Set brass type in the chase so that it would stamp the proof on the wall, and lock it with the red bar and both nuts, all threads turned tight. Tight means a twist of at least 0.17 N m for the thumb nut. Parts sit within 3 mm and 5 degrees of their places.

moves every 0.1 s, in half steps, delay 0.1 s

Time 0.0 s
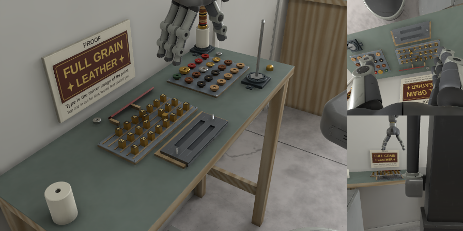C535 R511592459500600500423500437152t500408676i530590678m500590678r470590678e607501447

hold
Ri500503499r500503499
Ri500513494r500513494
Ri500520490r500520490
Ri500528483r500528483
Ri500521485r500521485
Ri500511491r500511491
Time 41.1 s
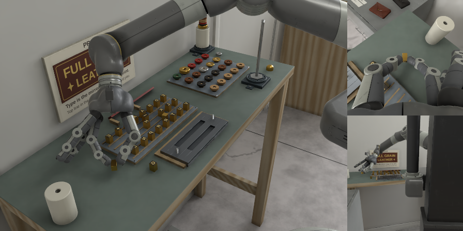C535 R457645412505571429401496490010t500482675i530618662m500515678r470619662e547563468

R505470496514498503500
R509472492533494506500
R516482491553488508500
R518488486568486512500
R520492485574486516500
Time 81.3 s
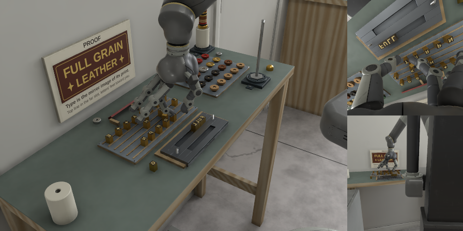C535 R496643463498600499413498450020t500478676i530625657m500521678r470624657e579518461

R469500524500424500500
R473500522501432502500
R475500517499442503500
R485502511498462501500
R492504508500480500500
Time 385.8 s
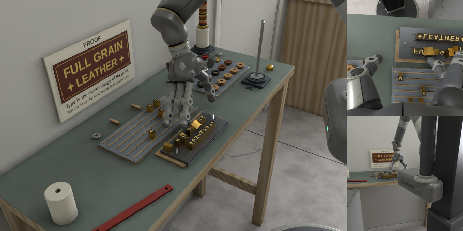C535 R514649471529594481442502418120t500428676i530623658m500571678r470625657e563519457

R502502499
hold
hold
hold
R502502499
R503502497m500499500
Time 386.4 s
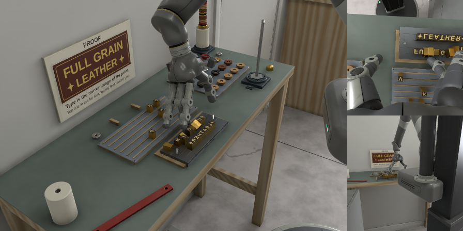C535 R514649471529594481442501419120t500428676i530623658m500571678r470625657e563519457

R505502496
R507500495503498503500
R508498494508498508500
R509494492510498513500
R511492491514498518500
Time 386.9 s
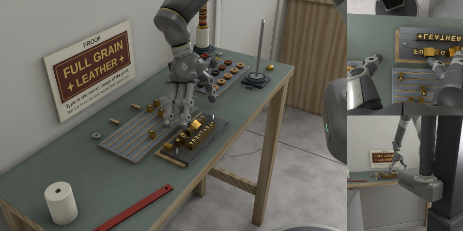C535 R515649471524596484441501419121t500428676i530623658m500571678r470625657e567515455

R513490490517496519500m500498501
R515490489518496521500
R517492489518496521500
R518494490518496521500m500497501
R517496489518496523500
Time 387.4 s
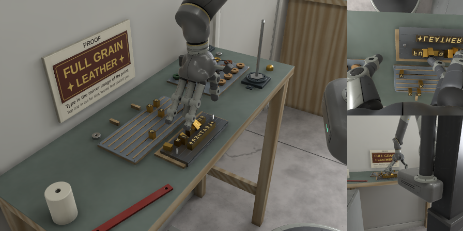C535 R517646469504600499441501420121t500428676i530623658m500572678r470625657e581506446

R519496488518496521500m500496501
R519498488518498521500
R515500489519498518500
R514500492517498515500
R511502491514498512500m500495501
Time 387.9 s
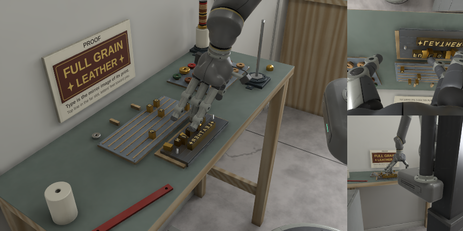C535 R520645467483598514440501420121t500428676i530623658m500572678r470625657e593501439

R508504494510498509500
R507504495507498506500
R505504496505498502500m500495501
R506504498
hold
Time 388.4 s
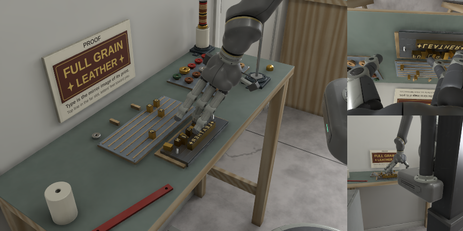C535 R522644466475595519441500419119t500428676i530623658m500570678r470625657e596500436

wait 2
R501502502
hold
R501500502
Rm500497500
R498500501m500498500
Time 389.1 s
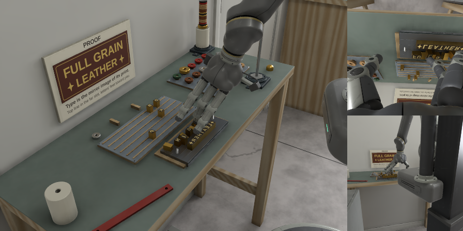C535 R522644466476595519441501419118t500427676i530623658m500569678r470625657e597500436

R498498501
R499494503
R501490502m500501500
Rm500502500
hold
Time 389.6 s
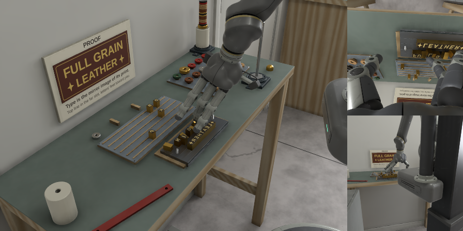C535 R522643466476595520441502419118t500427676i530623658m500569678r470625657e598499436

Rm500502500
hold
R497500499t500505500i500502498m500496500
R495500493497500499500t500512500m500489500
R489500485497500497500m500489500
R481496476495500493500t500509500i500502498m500489500
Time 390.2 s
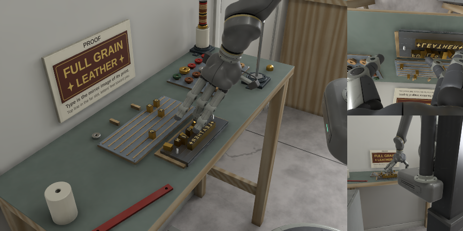C535 R521643464477596518441501419102t500436676i530623659m500561678r470625657e597500436

R473494468494500492500m500488500
R470496460492500491500t500504500m500488500
R469498457491500489500t500506499m500488495
R466498456491500489500t500508500m500488489
R465500454491500489500t500509500m500487483
